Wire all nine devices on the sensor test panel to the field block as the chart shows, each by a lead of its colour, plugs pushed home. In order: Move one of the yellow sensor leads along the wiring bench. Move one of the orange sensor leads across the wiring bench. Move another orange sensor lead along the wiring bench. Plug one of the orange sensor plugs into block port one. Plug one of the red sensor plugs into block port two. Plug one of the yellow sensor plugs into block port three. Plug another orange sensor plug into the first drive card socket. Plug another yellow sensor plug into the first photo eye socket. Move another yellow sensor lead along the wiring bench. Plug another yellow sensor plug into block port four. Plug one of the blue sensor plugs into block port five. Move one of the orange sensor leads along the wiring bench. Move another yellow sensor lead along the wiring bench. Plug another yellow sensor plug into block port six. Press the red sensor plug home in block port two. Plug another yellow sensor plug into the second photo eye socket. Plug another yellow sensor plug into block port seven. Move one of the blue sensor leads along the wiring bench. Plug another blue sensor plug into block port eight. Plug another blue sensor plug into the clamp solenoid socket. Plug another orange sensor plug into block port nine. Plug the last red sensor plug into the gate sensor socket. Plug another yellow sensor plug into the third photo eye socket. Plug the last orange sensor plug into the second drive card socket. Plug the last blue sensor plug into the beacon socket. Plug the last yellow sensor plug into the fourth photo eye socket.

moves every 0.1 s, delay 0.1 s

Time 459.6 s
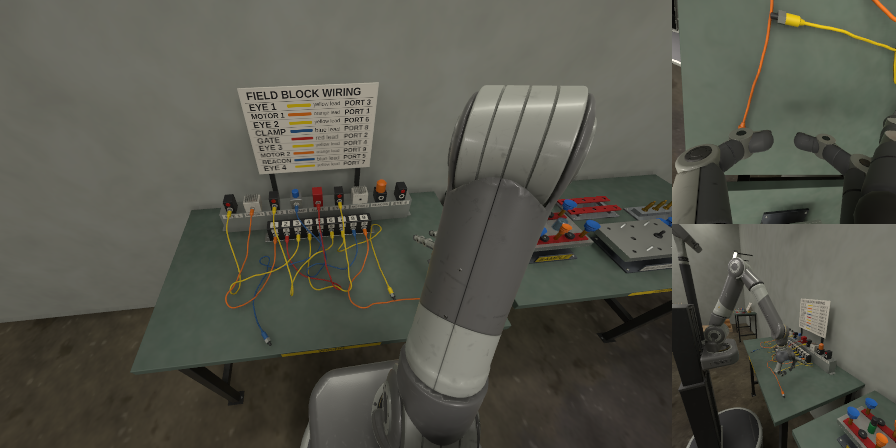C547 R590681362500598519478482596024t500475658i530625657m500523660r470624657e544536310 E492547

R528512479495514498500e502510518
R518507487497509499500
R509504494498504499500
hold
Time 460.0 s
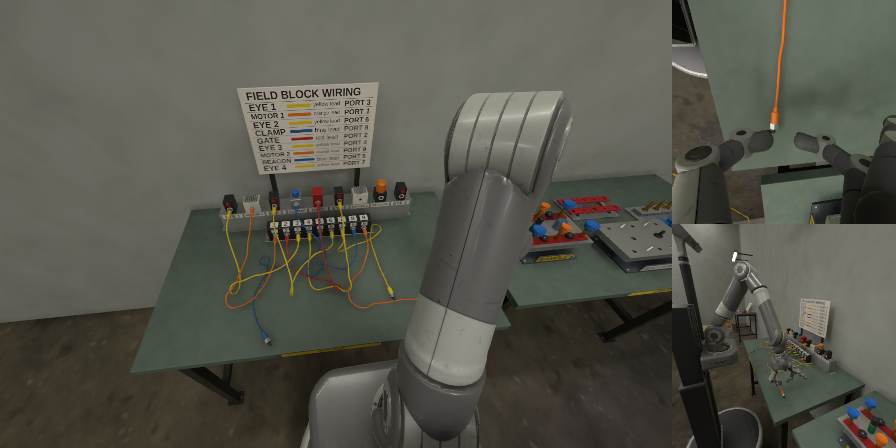C547 R600686353504599513497488599024t500475658i530624657m500523660r470624657e545539315 E492547

hold
hold
hold
hold
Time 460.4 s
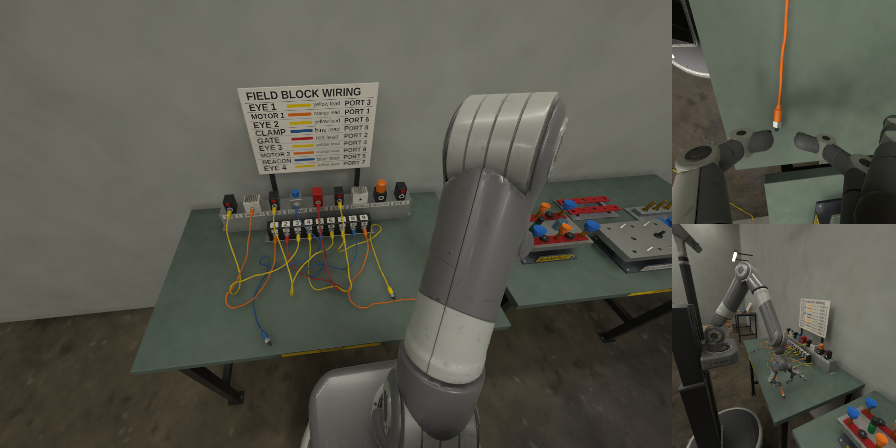C547 R601686353505599512497488599024t500475658i530625657m500523660r470624657e545540316 E492547

R500505500500501500500
R499512500
R500521500500502500500
R500527499501503500500
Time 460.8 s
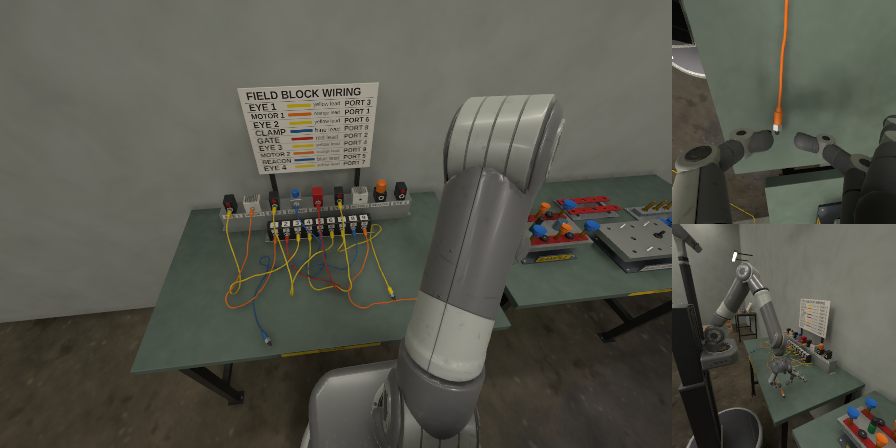C547 R601690353505599512498488599024t500475658i530625657m500523660r470624657e546541317 E492547

R500527499501502500500
R499523499
R499517500500501500500
R500511500
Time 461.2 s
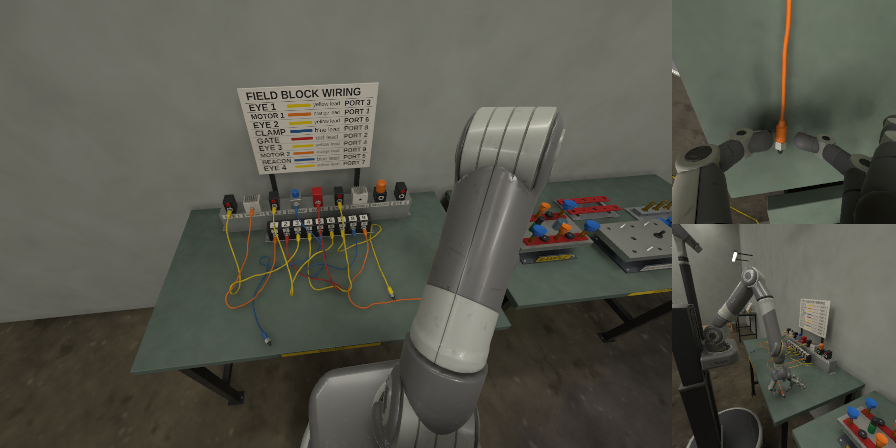C547 R601702353505599512501488599024t500475658i530625657m500523660r470624657e554547324 E492547

R500506500
R501503500
R500502500
hold
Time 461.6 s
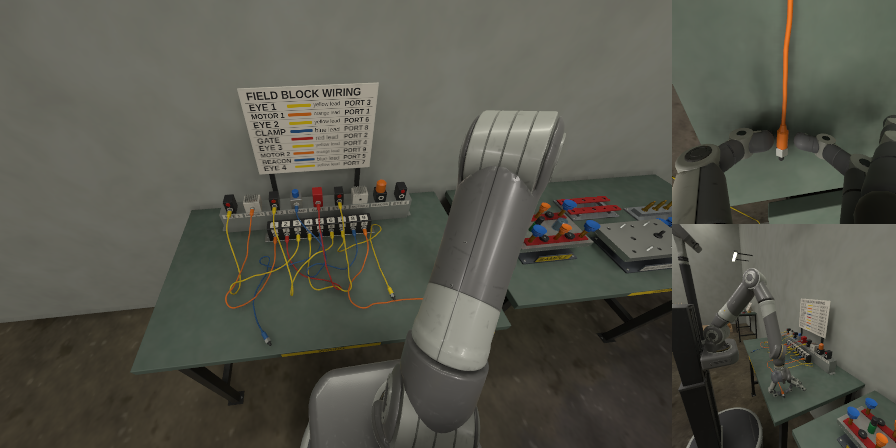C547 R601704353505599512501488599024t500475657i530625657m500523660r470624657e556548325 E492547

hold
Rt500503501m500496500
Rt500504501m500495500
Rm500495500
Rt500503501m500495500
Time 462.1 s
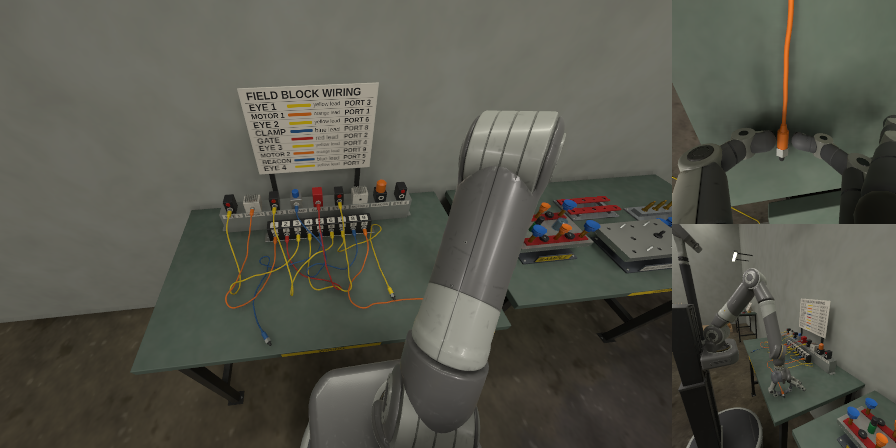C547 R601704353505599512501488599017t500478657i530625657m500519660r470624657e556548325 E492547

Rt500503501m500495500
Rm500495500
Rt500503501m500495500
Rt500501499m500496497
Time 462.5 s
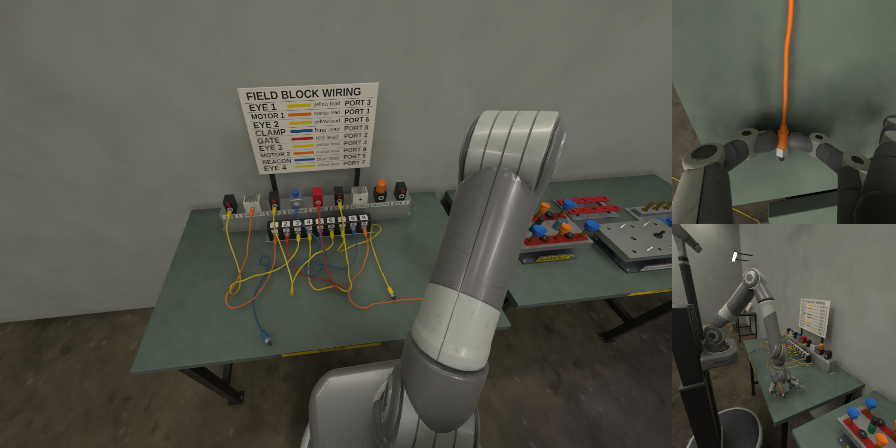C547 R601704353505599512501488599009t500481658i530625657m500514661r470624657e556548325 E492547

Rt500506496i500496504m500488492r500495504
Rt500511493i500493506m500480487r500493506
Rt500512493i500493506m500479487r500492506
Rt500513493i500492506m500479487r500492506
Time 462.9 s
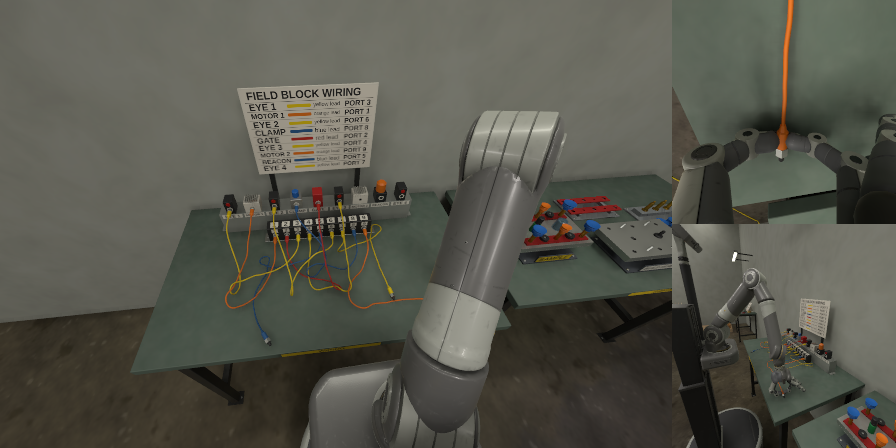C547 R601704353505599512501488599006t500482656i530619662m500512659r470618662e556548325 E492547

Ri500492506m500479488r500492506
Rt500513493i500492506r500492505
Ri500492505r500492505
R500499500i500492505r500492505
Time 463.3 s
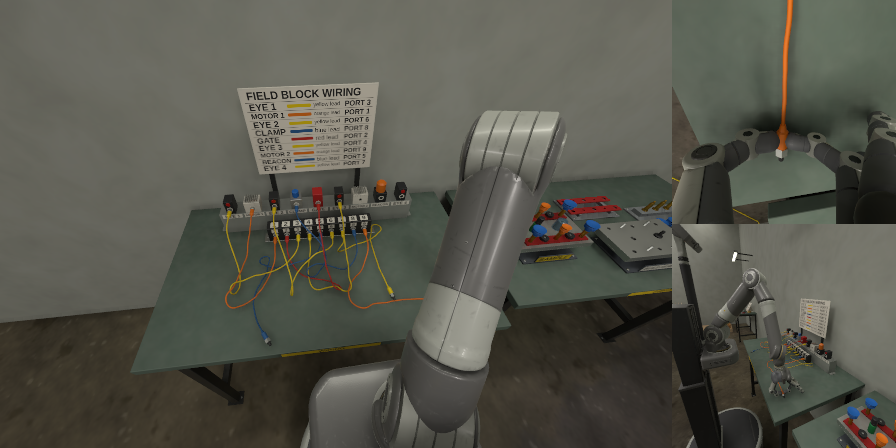C547 R601704353505599512501488599006t500483657i530610669m500512659r470608669e556548325 E492547

R500495500m500479487r500492505
R499488500i500494503r500492504
R495476500501497500500r500491504
R491465500502494500500i500495502r500493503
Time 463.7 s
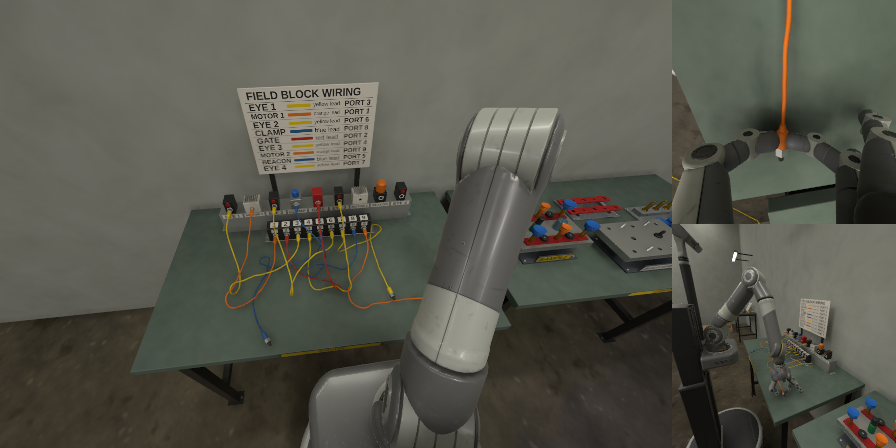C547 R600698353505599513500487599005t500483657i530601673m500511659r470598674e552544321 E492547

R483458500503490500500i500495502e475474466
R477453501504487500500
R473451501504485501500i500496502
R472450500504484502500
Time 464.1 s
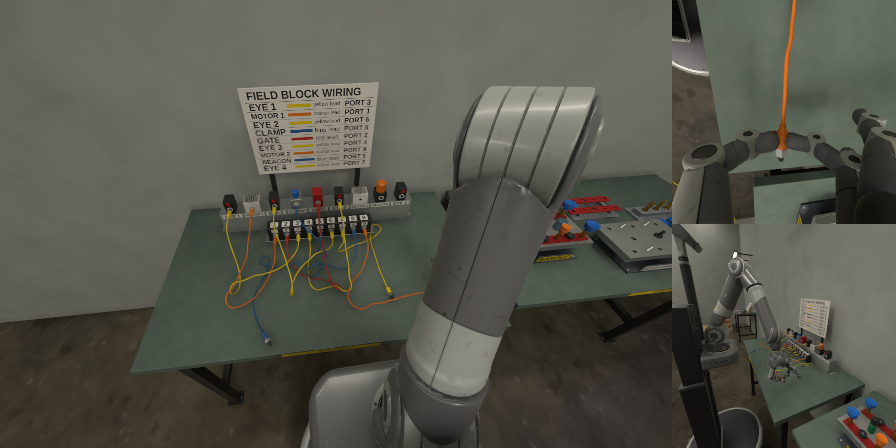C547 R590678353502598520481481596005t500483657i530596675m500511659r470595676e542532301 E492547

R472450501504484502500
R471452502504484502500
R468460507504484503500
R464470513504483503500
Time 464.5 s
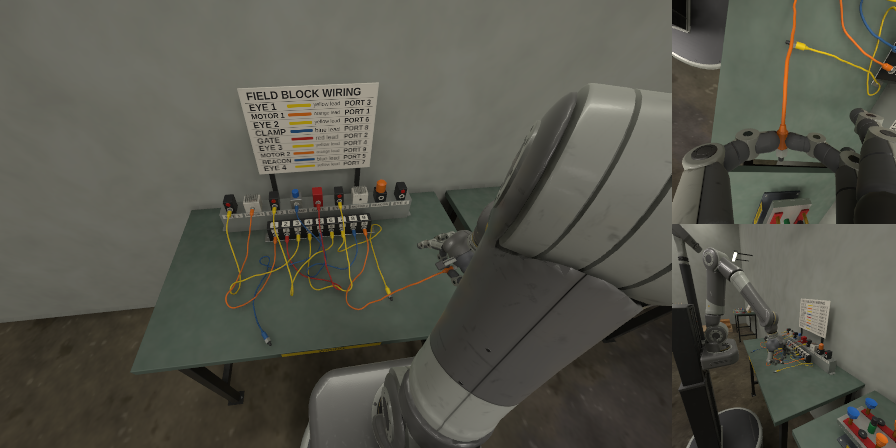C547 R577657355494596527459473587006t500483657i530595676m500511659r470595676e539526275 E492547

R458483521504482503500
R453493527504481504500
R451498530504481504500
R451500531504481505500
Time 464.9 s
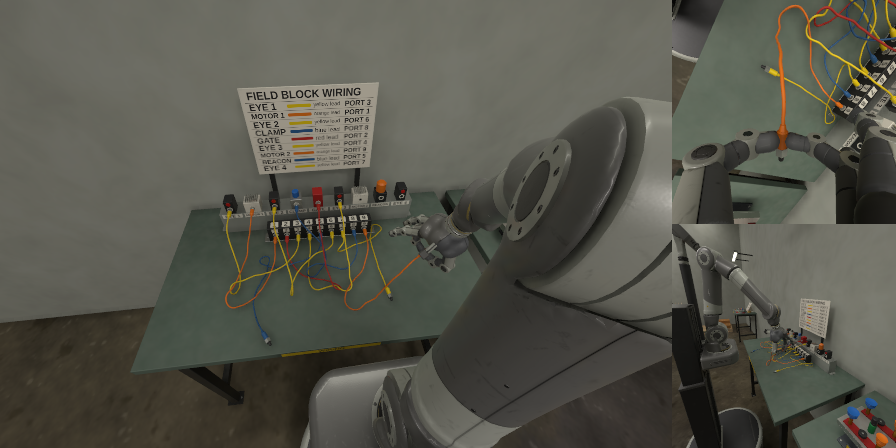C547 R560652364484594529440467573006t500483657i530595676m500511659r470595676e538526273 E492547

R454502533504480506500
R459506536504480506500
R468512542505479506500
R477516547504477507500
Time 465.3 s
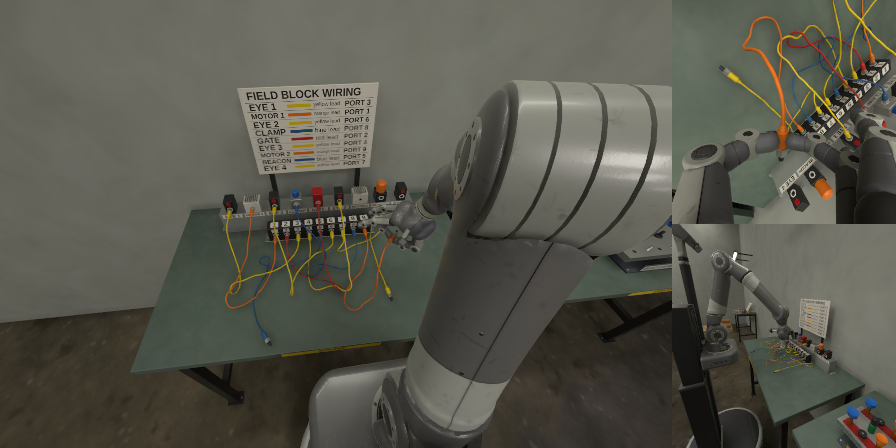C547 R540654380468591526423459550006t500483657i530595676m500511659r470595676e535528287 E492547

R483519550503477508500
R486521551503477508500e504534567
R487521551503477508500
R486521550502478508500e520544558
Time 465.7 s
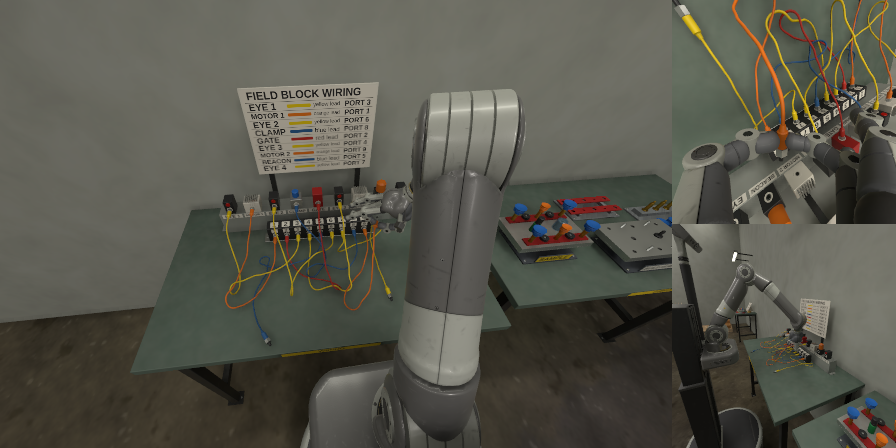C547 R532662401451586515416449518005t500483657i530595676m500511659r470595676e535539316 E492547

R488521548502481508500e524547551
R491519546501484508500
R492515540501489507500
R494513533501495507500
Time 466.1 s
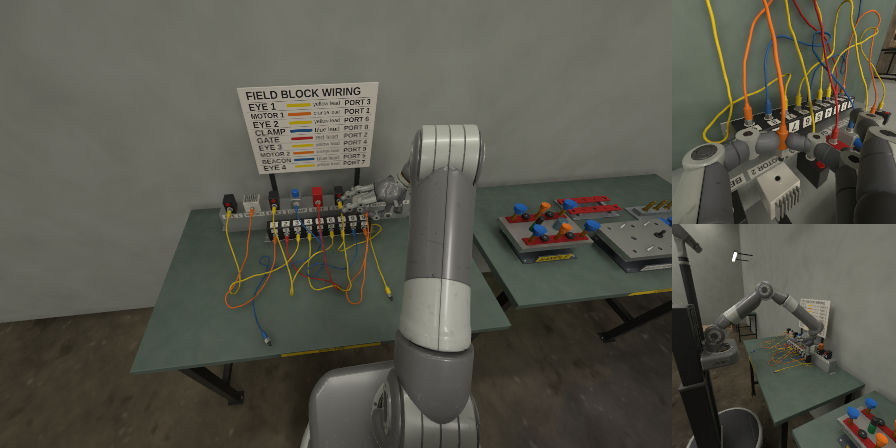C547 R527670422440580499420440494005t500483657i530595676m500511659r470594676e543560340 E492547

R497509523501499505500
R499506514501500503500
R500502507501501502500
R500501502
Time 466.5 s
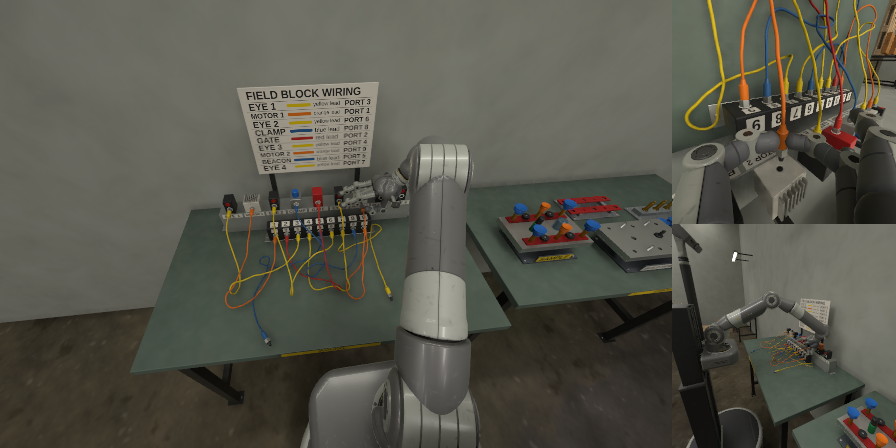C547 R525673431434575498425434492005t500483657i530595676m500511659r470594676e547574349 E492547

hold
R500500500
hold
hold
R500499502499500500500
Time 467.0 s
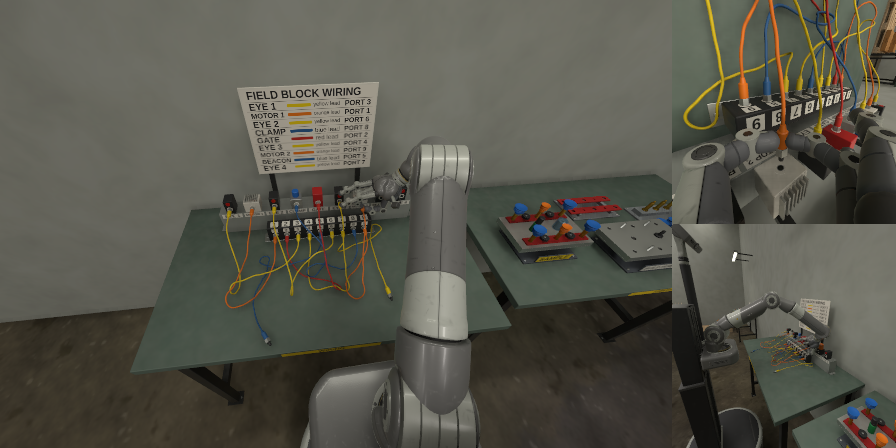C547 R525674431434575499425434492005t500483657i530595676m500511659r470594676e547574349 E492547

R500499504499499500500
R500499505498499500500
R500499507498499500500
R499499507
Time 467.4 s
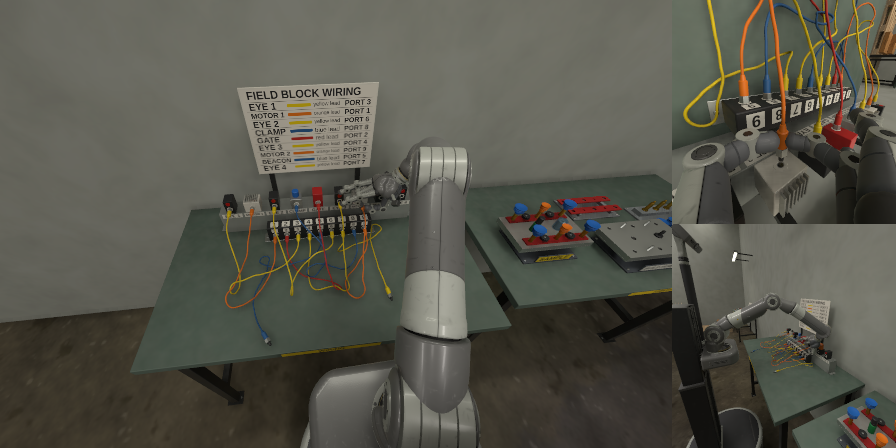C547 R525673433434575497425434492005t500483657i530595676m500511659r470594676e548576350 E492547

R498501506
R498501506
R499501507500500500500
R499500508
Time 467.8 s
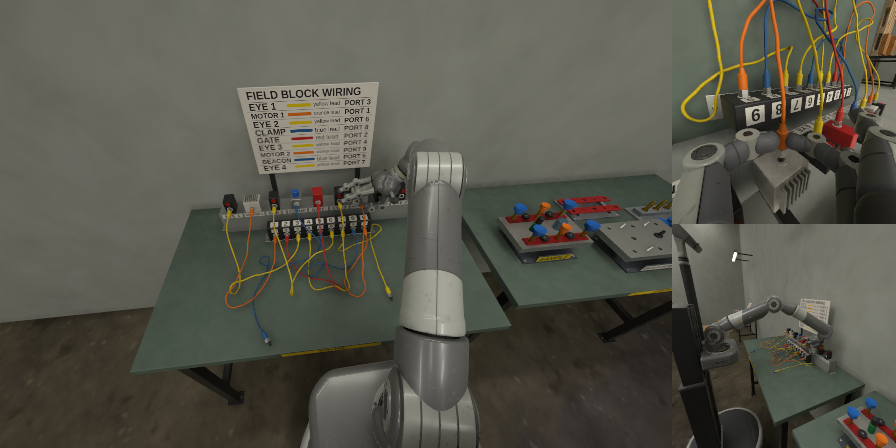C547 R525673436434575495425434493006t500483657i530595676m500511659r470594676e548580353 E492547

R499500510
R498499510
R498500509
hold
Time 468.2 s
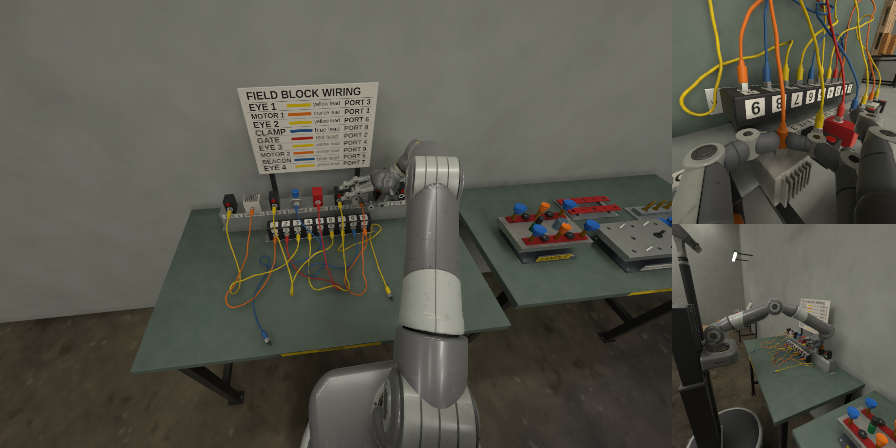C547 R525673438434575495425434493006t500483657i530595676m500512660r470594676e548583354 E492547

R498500507
hold
hold
R499501503
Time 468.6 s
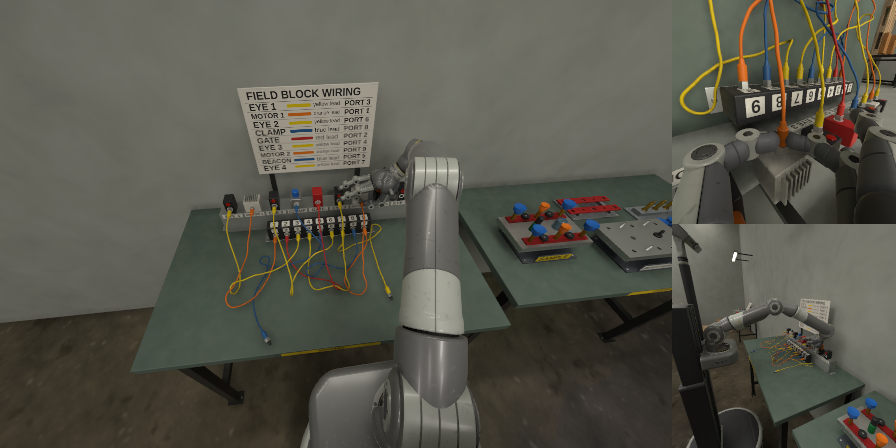C547 R525673439434575495425434493006t500483657i530595676m500512660r470594676e548583354 E492547

R499501501t500510495m500483490
R499501500t500503498m500494497
Rt500499500m500501500
Rt500498500m500502500
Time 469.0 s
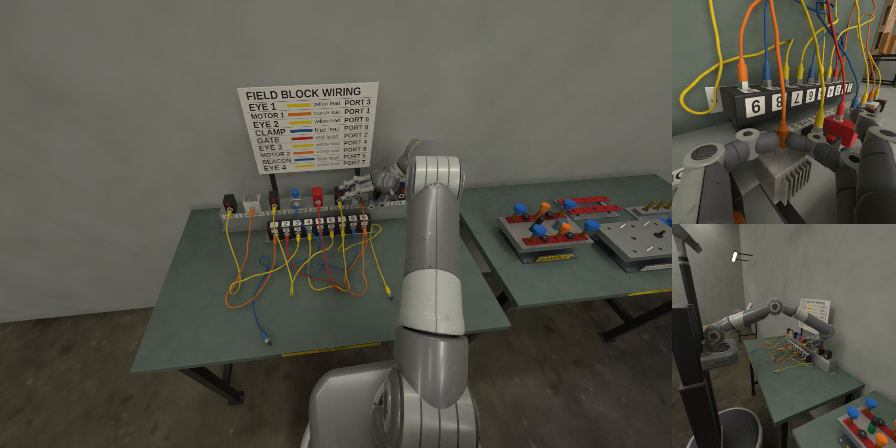C547 R525673438434575496425434493006t500482657i530595676m500512660r470594676e548582353 E492547

Rt500496500m500503500
Rt500495500m500504500
Rt500492500i500515492m500510500r500514493
Rt500494501i500517491r500520489
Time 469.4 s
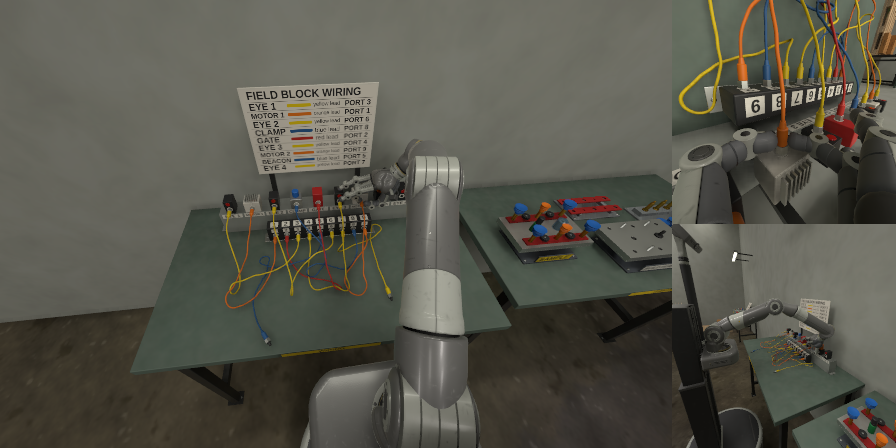C547 R525673438434575495425434493014t500478657i530595676m500516660r470595676e548582353 E492547

Rt500498501i500520487m500505500r500517490
Ri500515489r500515490
Ri500513490r500511492
Rr500509493
